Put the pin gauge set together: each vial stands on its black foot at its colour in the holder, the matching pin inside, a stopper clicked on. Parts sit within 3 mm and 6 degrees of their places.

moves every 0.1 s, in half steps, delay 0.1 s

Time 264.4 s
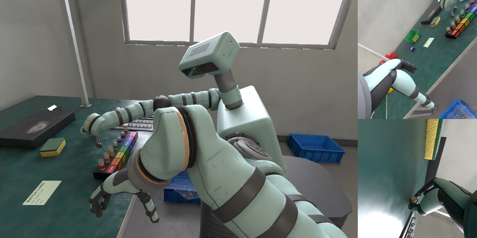C526 R401620452508564576400500510007t513526604i513554605m505537553e484583456 L479575310500600500598500480080t513510603i518411604m503410605e556569272

hold
hold
Rt501506498i501494498
Rt500501500i500499500
Rt500499500i500501500
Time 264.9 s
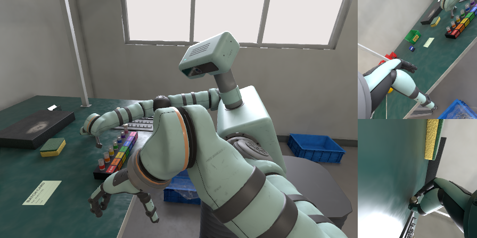C526 R401620452508564576400500510008t513525604i513554605m505537553e484583456 L479575310500600500598500480080t513510603i518411604m503410605e556569272

Rt500498500i500502500
Rt500498500i500502500
Rt500497500i500503500
hold
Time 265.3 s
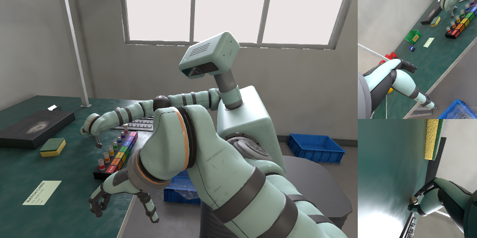C526 R401620452508564576400500510011t513523604i513557605m505537553e484583456 L479575310500600500598500480080t513510603i518411604m503410605e556569272

Rt500497500m500499504
Rm500500505
Rm500500505
Rm500500505
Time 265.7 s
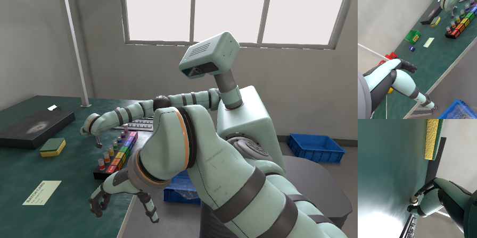C526 R401620452508564576400500510015t512520604i512559605m505536557e484583456 L479575310500600500598500480080t513510603i518411604m503410605e556569272

Rm500500502
R505488504498500501500m500500502
R505474504493500500500m500500502
R505468506477500502500
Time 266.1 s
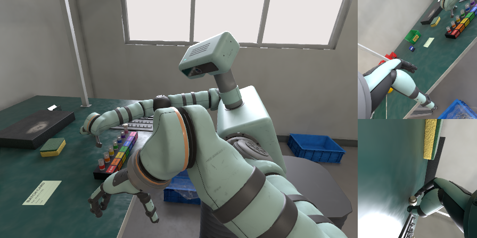C526 R401619452508565575401500510015t512520604i513559605m505536560e484583457 L479575310500600500598500480080t513510603i518411604m503410605e556569272

R506470511456502505500
R506476515442502506500
R506482515438502507500e507492582
R505484516436502508500
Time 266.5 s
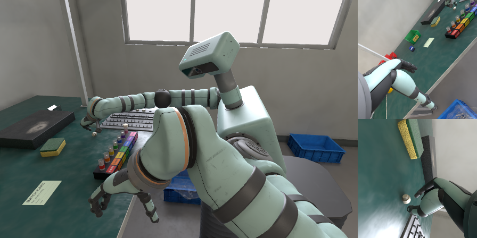C526 R401614453505587549401500511015t512520604i513559605m506536562e484580470 L479575310500600500598500480080t513510603i518411604m503410605e556569272

R504484515436502508500
R504488515438502507500
R504492515438502507500
R504494515438502507500
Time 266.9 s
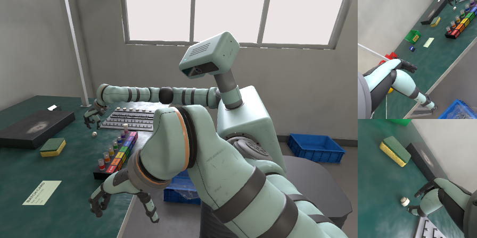C526 R401612455499600504401499513015t512520604i513559605m505536562e487581487 L479575310500600500598500480080t513510603i518411604m503410605e556569272

R505496516436500508500
R505496514439500508500
R504498512440502507500
R503502510449502505500
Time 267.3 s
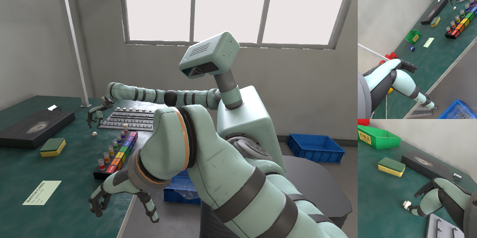C526 R401611456493588453401499514015t512520604i513559605m505536562e495592501 L479575310500600500598500480080t513510603i518411604m503410605e556569272

R503508508461500504500
R504506505472500503500
R502502503
hold
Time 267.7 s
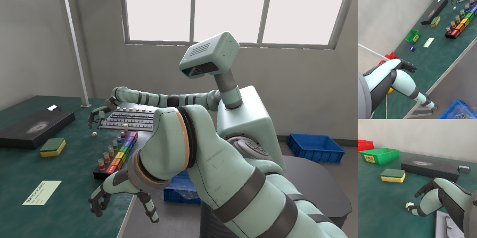C526 R401612457491577436401500515015t512520604i513559605m505536562e498598503 L479575310500600500598500480080t513510603i518411604m503410605e556569272

hold
hold
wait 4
R501510494
R497522490500498500500
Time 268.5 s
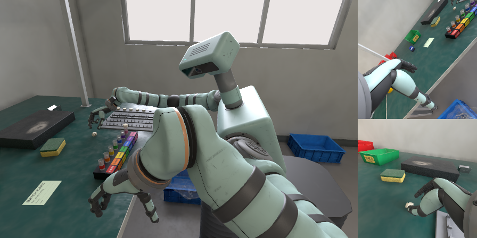C526 R401613456491577436401500515015t512520604i513559605m505536562e498598503 L479575310500600500598500480080t513510603i518411604m503410605e556569272

R498526491501496502500
R501522494501496502500
R503514498
R503508500
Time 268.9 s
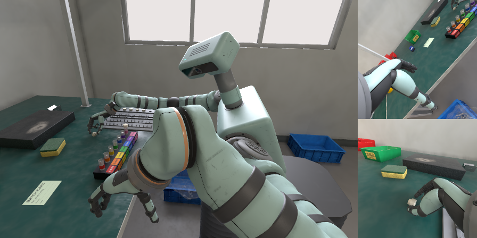C526 R401619455492577437401500512015t512520604i513559605m505536562e497601501 L479575310500600500598500480080t513510603i518411604m503410605e556569272

R503502500
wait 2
Rt500502500i500497500
Rt500504500i500495500
Ri500495500
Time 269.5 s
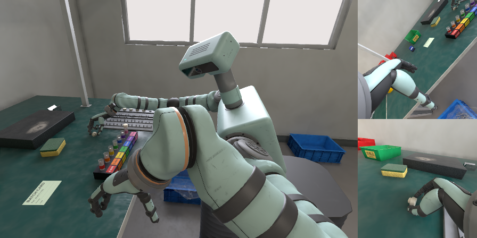C526 R401620454492577437401500512015t512520604i513559605m505536562e497601501 L479575310500600500598500480080t513510603i518411604m503410605e556569272

Rt500504500i500494500
Rt500503500i500494500
Rt500501500i500497499
Rt500506498i501493497m500501499
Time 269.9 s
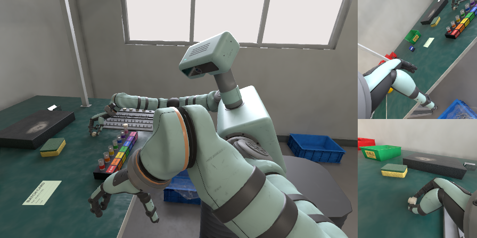C526 R401620454492577437401500512009t513523604i513554606m506536562e497601501 L479575310500600500598500480080t513510603i518411604m503410605e556569272

Rt501512497i502489496m500500497
Rt501514496i502488496
Rm500500497
R503494500i502488496m500500497
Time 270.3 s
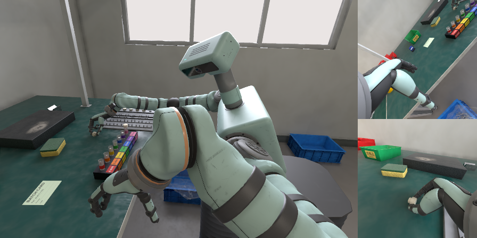C526 R401620454492577437401500512008t512524604i513552605m506536559e497601501 L479575310500600500598500480080t513510603i518411604m503410605e556569272

R503480500t502513496
R507464500504498502500m500500497
R523450490522490509500
R538442481538482514500
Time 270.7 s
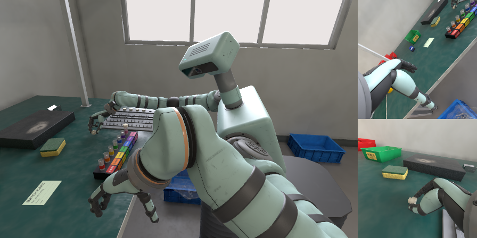C526 R401616454492578438401499512007t513525604i513552605m506537557e497600501 L479575310500600500598500480080t513510603i518411604m503410605e556569272

R546448475548476517500m500500498
R549458476550476517500
R549466476550476517500e498464511
R551470475550476517500m500501499
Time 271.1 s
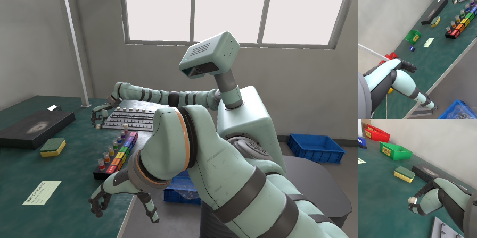C526 R410606450489593465401486494007t513525604i513552605m506537554e497592505 L479575310500600500598500480080t513510603i518411604m503410605e556569272

R551472475550476517500
R549474476550476517500
R550478473549476516500
R551482475549476516500
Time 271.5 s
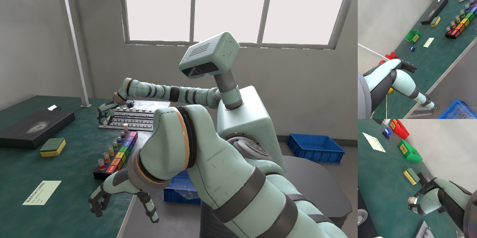C526 R420601445479598501407480469008t513525604i513552605m506538553e497585507 L479575310500600500598500480080t513510603i518411604m503410605e556569272

R549484476549476519500
R550486477549476519500
R550490477550476517500
R550496477549478516500
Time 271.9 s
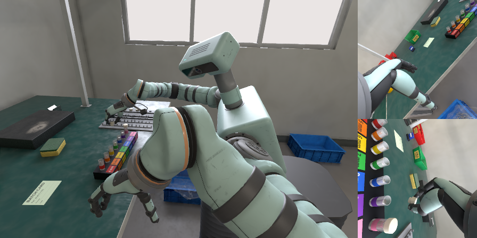C526 R430598440463587531418484446008t513525604i513552605m506538553e496580505 L479575310500600500598500480080t513510603i518411604m503410605e556569272

R548504477546480515500
R543512481541480515500
R527518490526488508500
R512518496510496503500
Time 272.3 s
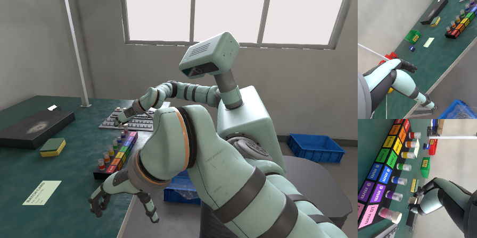C526 R440598436446567552429497430008t513525604i513552605m506538553e494578502 L479575310500600500598500480080t513510603i518411604m503410605e556569272

R504510499
hold
hold
hold
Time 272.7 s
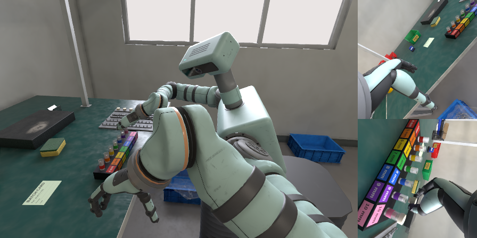C526 R441601435444564553430499428008t513525604i513552605m506538553e493579501 L479575310500600500598500480080t513510603i518411604m503410605e556569272

R502502503502500499500
R504504505
R505502504
hold
hold
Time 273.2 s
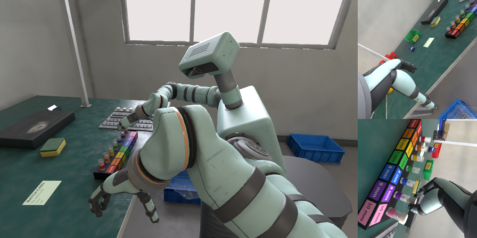C526 R441602436445563554430500428008t513525604i513552605m506538553e493580501 L479575310500600500598500480080t513510603i518411604m503410605e556569272

hold
R502498499503500500500
hold
R503500500500500500500
R502502503
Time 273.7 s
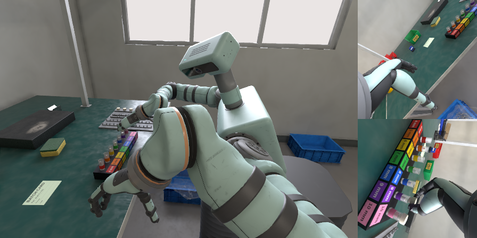C526 R441602436445563555430501428008t513525604i513552605m506538553e493580501 L479575310500600500598500480080t513510603i518411604m503410605e556569272

R502504503
R503504500
hold
hold
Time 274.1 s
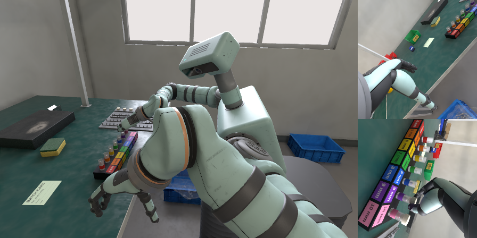C526 R441604436445563555430501428008t513525604i513552605m506538553e493581501 L479575310500600500598500480080t513510603i518411604m503410605e556569272

hold
Rt501507498i501494498
Rt499500500i500499500
Rt500499500i500501500
Rt500498500i500501500
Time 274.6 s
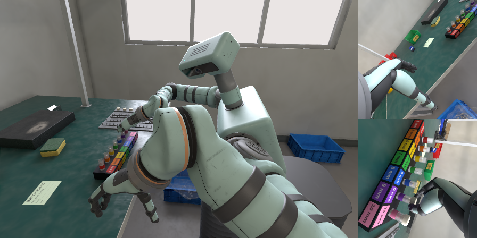C526 R441604436445563555430501428010t513523604i513553605m506538553e493581501 L479575310500600500598500480080t513510603i518411604m503410605e556569272

Rt500498500i500502500
Rt500498500i500503500
Rt500498500
Ri500503500m500499503
